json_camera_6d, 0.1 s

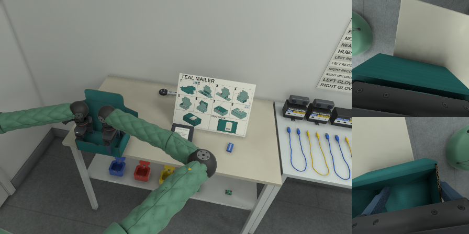R -319 140 1356, -1 73 69, -21 67 -71, 100. L -476 117 1409, -4 72 69, 19 -67 72, 100. Base. Camera 1891, 5 -72 -69
{"right": {"position": [-0.319, 0.140, 1.356], "rotation": [0.978, 0.150, -0.144, -0.208, 0.669, -0.714], "gripper": 0.100}, "left": {"position": [-0.476, 0.117, 1.409], "rotation": [-0.980, -0.163, 0.112, 0.194, -0.670, 0.716], "gripper": 0.100}, "base": [0.000, 0.000, 0.000]}

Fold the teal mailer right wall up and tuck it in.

{"right": {"position": [-0.302, 0.157, 1.367], "rotation": [0.978, 0.144, -0.149, -0.208, 0.665, -0.718], "gripper": 0.100}, "left": {"position": [-0.477, 0.127, 1.417], "rotation": [-0.977, -0.175, 0.121, 0.208, -0.667, 0.715], "gripper": 0.100}, "base": [0.000, 0.000, 0.001]}
